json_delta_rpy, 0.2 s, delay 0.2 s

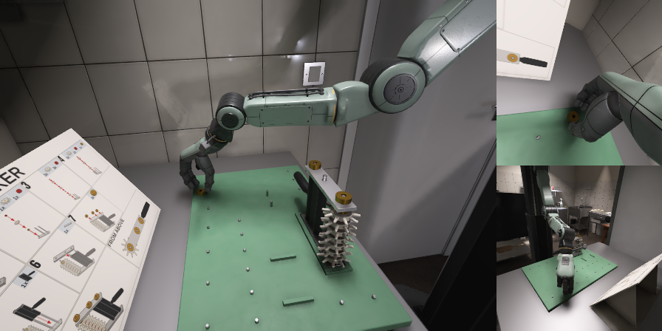R 789 -115 54, 0 0 -100, 86 -52 0, 34, tips 19 30 148, 31 83 150, 8 83 150, -13 49 80. Base. Camera 631 481 422, 2 -89 -46, -100 0 -4

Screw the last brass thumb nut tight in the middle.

{"arm": {"position": {"x": 0.4, "y": 0.1, "z": -6.9}, "grip": 0.27, "index": {"index_x": 0.1, "index_y": -1.0, "index_z": 0.0}}}
